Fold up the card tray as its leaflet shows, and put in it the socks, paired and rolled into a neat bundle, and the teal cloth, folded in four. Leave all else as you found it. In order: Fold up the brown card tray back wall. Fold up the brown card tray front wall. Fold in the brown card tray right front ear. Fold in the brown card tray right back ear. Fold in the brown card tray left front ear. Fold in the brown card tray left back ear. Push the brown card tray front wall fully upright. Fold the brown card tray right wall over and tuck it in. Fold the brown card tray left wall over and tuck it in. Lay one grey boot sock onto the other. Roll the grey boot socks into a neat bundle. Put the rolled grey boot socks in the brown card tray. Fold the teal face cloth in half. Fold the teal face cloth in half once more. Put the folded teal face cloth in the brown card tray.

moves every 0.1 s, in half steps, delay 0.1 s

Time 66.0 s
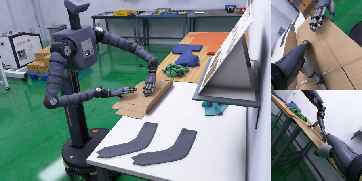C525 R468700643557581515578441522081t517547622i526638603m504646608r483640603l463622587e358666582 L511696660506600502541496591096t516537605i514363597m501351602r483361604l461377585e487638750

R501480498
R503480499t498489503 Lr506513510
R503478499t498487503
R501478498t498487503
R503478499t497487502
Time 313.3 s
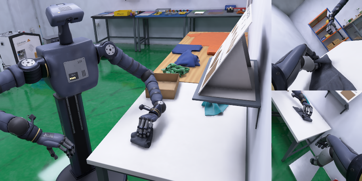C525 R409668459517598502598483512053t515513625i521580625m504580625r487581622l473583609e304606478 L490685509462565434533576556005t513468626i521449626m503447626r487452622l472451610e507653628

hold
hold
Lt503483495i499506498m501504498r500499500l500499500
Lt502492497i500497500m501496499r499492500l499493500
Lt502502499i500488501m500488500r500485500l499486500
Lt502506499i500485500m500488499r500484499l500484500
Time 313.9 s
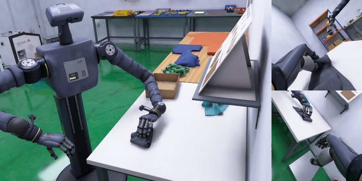C525 R409668459517598502598483512053t515513625i521580625m504580625r487581622l473583609e304606478 L490685510462564433532577555007t513468625i521447627m504444626r487447622l471447610e506654629

Lt502507499i500487498m500489499r501489499
Li500491498m500495500r500494500l501492500
Lt500502500i500497499
Li500501500r500499500
hold
Lt500499500
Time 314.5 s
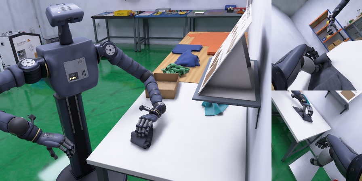C525 R409668459517598502598483512053t515513625i521580625m504580625r487581622l473583609e304606478 L490685510462564433532577555027t515474624i521432625m504432626r487432622l472430610e506654628

hold
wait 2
L508496514503498499500
L516490527508496496500
L517484534514496492500
L512482530521498489500
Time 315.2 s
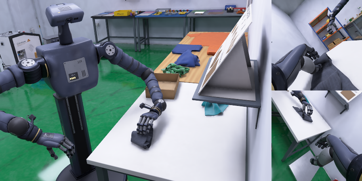C525 R409668459517598502598483512053t515513625i521580625m504580625r487581622l473583609e304606478 L493684513464567435533574559026t515474624i521433625m504432626r487432621l472430610e507651631

L507480515524500487500
L503478503524500487500
L502486501515500493500
L502494501
hold
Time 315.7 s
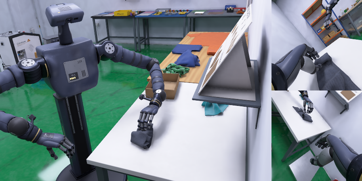C525 R408668459517598502598483512053t515513625i521580625m504580625r487581622l473583609e304606478 L494680517472581448538559571026t515474624i521433625m504432626r487432621l472430610e517636634

hold
hold
L498490495511502493500t500505500i500495500m500496499r500496500l500496500
L496482492521502489500t500512500i500488500m500489499r500488500l500488500
L499478491524500486500m500489500
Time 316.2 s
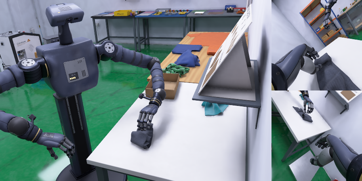C525 R409668459517598502598483512053t515513625i521580625m504580625r487581622l473583609e304606478 L494678516475585455541552575036t515478624i521428625m504427625r487427622l472425610e520631631

L497480490524500486500i500493500
L496482488524500486500
L494488487526500488500
L493492485526500488500
L492492480526500486500
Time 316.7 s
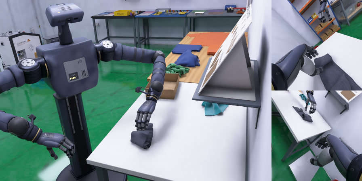C525 R409668459517599502598483512053t515513625i521580625m504580625r487581622l473583609e304606478 L493675514486596476547528584050t515485624i521421625m504420625r487420621l472418610e526621621

L491492478524500486500
L490494475524500486500
L488496474524502486500
L489496472524502486500
L491500473524502486500
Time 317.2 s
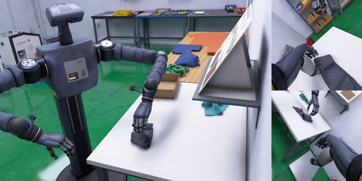C525 R409668459517599502598483512053t515513625i521580625m504580625r487581622l473583609e304606478 L491674508500600499550501587050t515486624i521421625m504420625r487420621l472418610e528618604

L490504475524500486500
L487508476524502486500
L487514476524502486500
L492514480519502488500
L494510487514502492500
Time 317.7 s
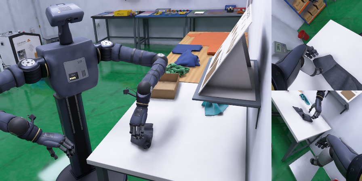C525 R408668459517598502598483512053t515513625i521580625m504580625r487581622l473583609e304606478 L489676502512597520549476584050t515486624i521421625m504420625r487420621l472418610e525616586

L496504494508500496500
L498502499503500499500
hold
L500500500
Lt500496500i500504500m500504500r500504500l500502499
L498502499500502500500t500490499m500503499l500504499
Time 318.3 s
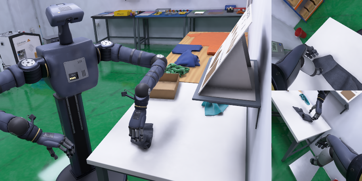C525 R409668459517598502598483512053t515513625i521580625m504580625r487581622l473583609e304606478 L489677502514596524549472583050t515485624i521421625m504420625r487420621l472418610e524616583

L499504497501504498500t500497500i500503500m500503500r500503500l500501500
L497508497503506497500t500491499i500505500m500503500l500501500
L495510496505508498500t500503500i500501500m500501500
L495514496505510498500i500499500
L497516497503510497500t500505501
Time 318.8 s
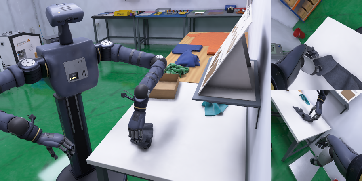C525 R409668459517598502598483512053t515513625i521580625m504580625r487581622l473583609e304606478 L488679501517595525552470580036t515477624i521427625m504425625r487424622l472422609e523616580

L497518497503508497500
L496518499503508497500
L498522499503508497500
L499524497503506499500
L498526499503506499500
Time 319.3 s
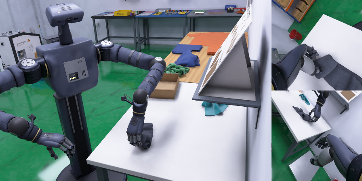C525 R408668459517598502598483512053t515513625i521580625m504580625r487581622l473583609e304606478 L488684500522594527558465574042t515482625i521425625m504425625r487424622l472422609e521619576

L499526502e496506494
L507520509501502498500e501500503
L512510513
L513504516
L510502514
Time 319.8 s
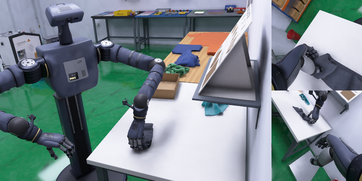C525 R408668459517598502598483512053t515513625i521580625m504580625r487581622l473583609e304606478 L489689502523593527560464572042t515482625i521425625m504425625r487424622l472422609e521619578

L505502508
L503502503
hold
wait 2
Lt500494499i500505500m500504500r500505500l500506500
Lt500494500
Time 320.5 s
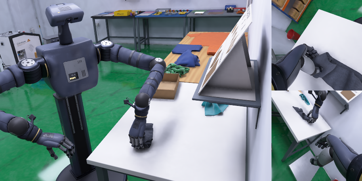C525 R408668459517598502598483512053t515513625i521580625m504580625r487581622l473583609e304606478 L490689503523593527560464572042t515482625i521425625m504425625r487424622l472422609e522619579

Li500505500m500504500r500505500l500506500
Lt500496500i500505500m500504500r500505500l501506500
L500500500t500496500i500505500m500504500r500505500l501505500
Lt500495500i500505500m500504500r500505500l500505500
Lt500495500i500505500m500504500r500505500l500505500
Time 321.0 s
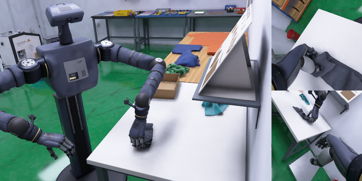C525 R409668459517598502598483512053t515513625i521580625m504580625r487581622l473583609e304606478 L490689504523593528559464572029t515476625i521433625m504431625r487432622l473432609e522619579

Lt500494500i500505500m500504500r500505500l500505500
Lt500494500i500505500m500504501r500505500l500505500
Lt500494500i500506500m500504501r500505500l500505500
Lt500493499i500506500m500505500r500505500l500505500
Lt500492499i500506499m500506499r500505500l500505500
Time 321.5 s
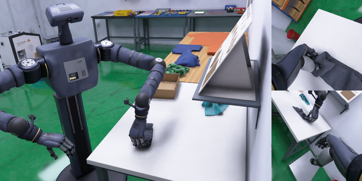C525 R409668459517598502598483512053t515513625i521580625m504580625r487581622l473583609e304606478 L490689504523593528559464572018t515471625i521440626m504437626r487440622l472439609e522619579

Lt500492499i500507499m500506499r500505500l500505500
Lt500497499i500507499m500505500r500505500l500505500
Lm500505500r500505500l500505500
Li500507499m500505500r500506500l500505500
Li499507499m500506500r500506500
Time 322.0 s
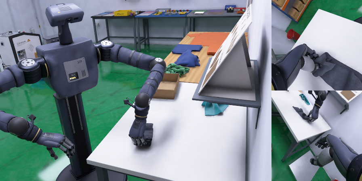C525 R408668459517598502598483512053t515513625i521580625m504580625r487581622l473583609e304606478 L490689504523593527560464572010t515471625i522446626m504445626r487447622l472447609e522619579

Li499507498m500506499l501502500
Lt500494499i499504499m500504499
Lt501488498i500505499
Lt502483496i499506498m501503498
Lt502481495i499509497
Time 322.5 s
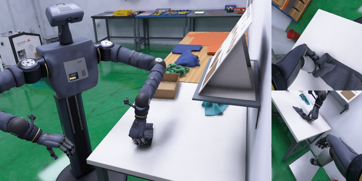C525 R408668459517598502598483512053t515513625i521580625m504580625r487581622l473583609e304606478 L490689504523593527560464572008t514472626i521449626m503449626r487453622l473451609e522619579

Lm501504498
hold
hold
hold
L502502501
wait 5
L501502503
hold
hold
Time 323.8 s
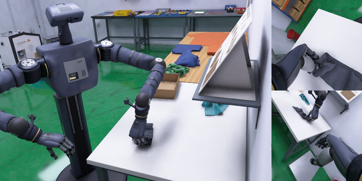C525 R408668459517598502598483512053t515513625i521580625m504580625r487581622l473583609e304606478 L490689504523593527559464572006t515470625i521449626m504449626r487453622l473451609e522619579

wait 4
L500504500
hold
hold
L501498503496500505500
L503494503491498507500
L504490506485496512500
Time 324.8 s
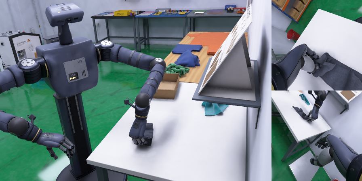C525 R408668459517598502598483512053t515513625i521580625m504580625r487581622l473583609e304606478 L490689504522594527560465572006t515470625i521449626m504449626r487453622l473451609e522619580

L504488508482496515500
L504486508479494516500
L504486508479494516500
L504486508479494516500
L503486510477494515500
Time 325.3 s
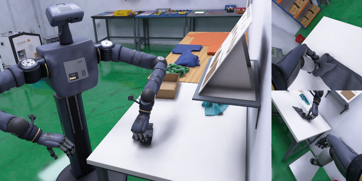C525 R409668459517598502598483512053t515513625i521580625m504580625r487581622l473583609e304606478 L491686505509599512560485579006t515470625i521449626m504449626r487453622l473451609e525621592

L504486512477494515500
L505486515480494514500
L505488517480494514500
L505490517479492516500
L505492517477492515500
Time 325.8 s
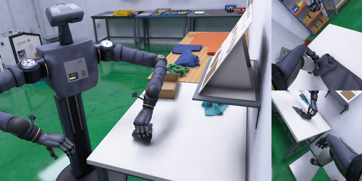C525 R409668459517598502598483512053t515513625i521580625m504580625r487581622l473583609e304606478 L491682508494599490555512583006t514469625i521449626m504449626r487453622l473451609e526624609

L504494518478492513500
L504496518479492511500
L505498521479490511500
L505498521479490511500
L505498521479490511500
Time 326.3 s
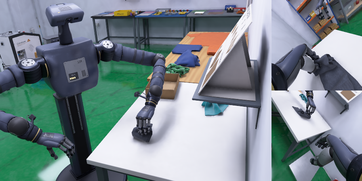C525 R409668459517598502598483512053t515513625i521580625m504580625r487581622l473583609e304606478 L492681512484594470545534583005t514469625i521449626m504449626r487453622l473451609e524626623

L503500520479490511500
L505502521479490511500
L505504521477490511500
L504504523478490509500
L504508523478490509500
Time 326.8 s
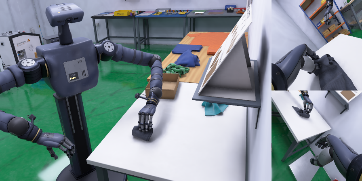C525 R409668459517598502598483512053t515513625i521580625m504580625r487581622l473583609e304606478 L494680517479584450533554577005t514469625i521449626m504448626r487453622l473451609e517633636

L505510521478490509500
L504514523478488509500
L504514523478488507500
L503516520481490506500
L503514516486494503500
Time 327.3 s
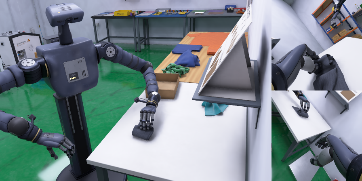C525 R409668459517598502598483512053t515513625i521580625m504580625r487581622l473583609e304606478 L495682522479572433522570568005t514469625i521449626m504448626r487453622l473451609e505646646

L501508509
hold
hold
hold
hold
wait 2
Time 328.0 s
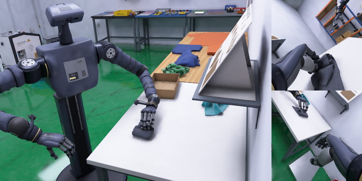C525 R409668459517598502598483512053t515513625i521580625m504580625r487581622l473583609e304606478 L495684524480567429519574564005t514469625i521449626m504448626r487453622l473451609e498651648

Lt502486497i499507498m500503498r500498500l499498500
Lt502494498i500498500m500495499r500492500l499493501
Lt501503499i500487500m500488499r499483500l498483501
Lt501506499m500488499r500482499l500484500
Lt501507500i499484499m500488499l500487499
Li500490498m500494499l501493499
Lt500502500i500496499m500497500
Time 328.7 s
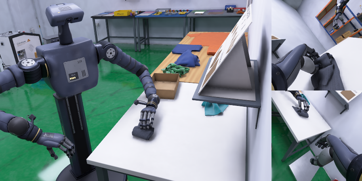C525 R409668459517598502598483512053t515513625i521580625m504580625r487581622l473583609e304606478 L495684524480567429519574564027t515474624i521433626m504433625r487432621l471432609e498651648

hold
Li500501500
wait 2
L505494515502502501500t500499500i500499500r501502500l501502500
L511488528507506498500t501494499i500502500m500501500r501504500l501504500
L515482533514508497500t501489498i500504499m500503499r500504500
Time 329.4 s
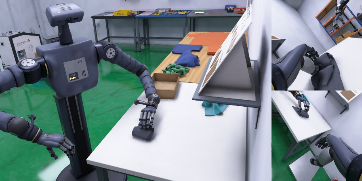C525 R409668459517598502598483512053t515513625i521580625m504580625r487581622l473583609e304606478 L496683525479567429519574565029t515475624i521431625m504431625r487432621l472430609e499650649

L513478528519510494500t501488497i500506499m500504499l500503500
L507476515522512491500t500505501i500499501m500499500r500496500l500496500
L504478506522510491500t499509502i500497501m500498501l500496500
L504486501
L501494503504502500500
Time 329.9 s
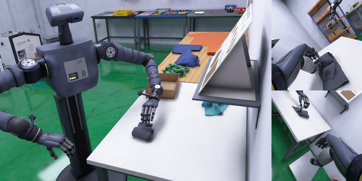C525 R409668459517598502598483512053t515513625i521580625m504580625r487581622l473583609e304606478 L499678531479580445530559575025t515473624i521432625m504432625r488432621l473430609e512630650

L499500502
hold
hold
hold
L497490497508504495500t500504500i500496500m500496500r500496500l500496500
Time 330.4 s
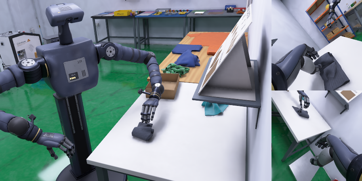C525 R409668459517598502598483512053t515513625i521580625m504580625r487581622l473583609e304606478 L499678531478581445530559575028t515474624i521432625m504432625r488431621l473429609e512630649

L498482495519508490500t500508500i500492500m500492500r500492500l500492500
L499478491523510489500
L499480491523510489500
L497482490523510489500
L497486490523510489500
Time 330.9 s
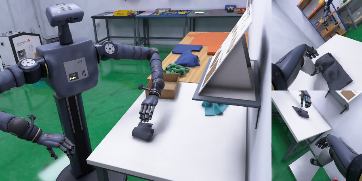C525 R409668459517598502598483512053t515513625i521580625m504580625r487581622l473583609e304606478 L498674530482590460540544580043t515482624i521424625m504424625r488423621l473422609e519621644

L496490488523508489500
L495492485524506487500
L492492480524504487500
L491494478524504487500
L490494475524504487500
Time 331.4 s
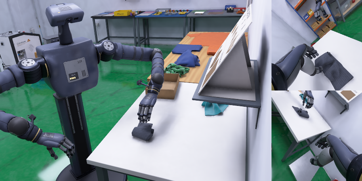C525 R409668459517598502598483512053t515513625i521580625m504580625r487581622l473583609e304606478 L497672527491598484549519585043t515482624i521424625m504424625r488423621l473422609e524622631

L490496475524504487500
L490496475523506485500
L489498477523506485500
L489500479523502485500
L490502479523502485500
